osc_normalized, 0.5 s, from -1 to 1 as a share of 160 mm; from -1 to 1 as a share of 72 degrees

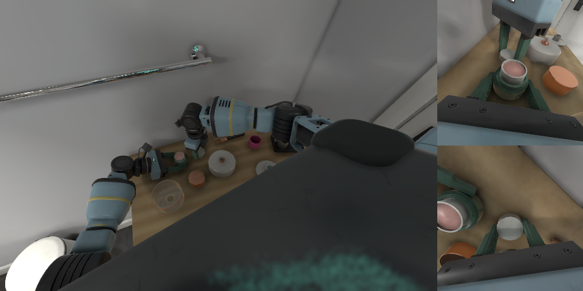R 532 -166 14, 0 0 -100, 65 -76 0, 49. L 529 -75 14, -7 -92 -39, -100 8 0, 61. Base. Head -30 52. Camera 137 -38 581, 53 -31 -79, -50 -86 0

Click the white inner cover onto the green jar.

[-0.002, 0.016, 0.104, -0.001, 0.001, 0.007, 0.29, 0.000, 0.000, 0.000, 0.000, 0.000, 0.000, 0.06, 0.000, 0.000, 0.000, 0.000, 0.000]
